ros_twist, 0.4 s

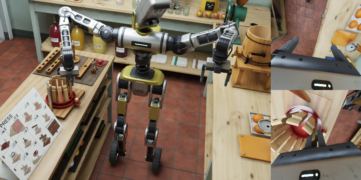R 228 -416 146, 0 0 -100, -42 91 0, 13. L 366 424 427, 0 0 -100, 0 100 0, 110. Base. Camera 1664 251 1273, -79 -14 -60, -21 98 5

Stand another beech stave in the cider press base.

right_twist: {linear: {x: 0.000, y: 0.000, z: -0.024}, angular: {x: 0.00, y: 0.00, z: 0.00}}
right_gripper: {position: 0.000}
left_twist: {linear: {x: 0.000, y: 0.000, z: 0.000}, angular: {x: 0.00, y: 0.00, z: 0.00}}
left_gripper: {position: 0.110}
cmd_vel: {linear: {x: 0.000, y: 0.000}, angular: {z: 0.000}}
